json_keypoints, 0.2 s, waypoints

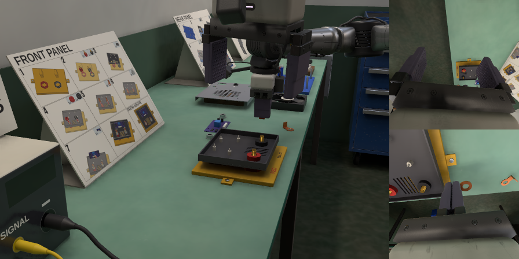R 481 -398 88, 0 0 -100, -22 -97 0, 1. L 547 114 294, 1 -5 -100, 87 -49 4, 94. Camera 585 619 410, 6 -94 -34, -100 -7 0
{"right": {"points": [480.8, -398.2, 208.4, 482.9, -388.1, 88.4, 478.3, -408.3, 88.5]}, "left": {"points": [545.4, 119.7, 413.9, 596.6, 85.8, 296.1, 497.4, 141.7, 292.0]}}

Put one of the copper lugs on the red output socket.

{"right": {"points": [487.0, -379.3, 211.6, 490.7, -370.1, 91.6, 482.9, -388.5, 91.6]}, "left": {"points": [545.5, 119.6, 414.1, 596.8, 85.8, 296.3, 497.4, 141.5, 292.2]}}
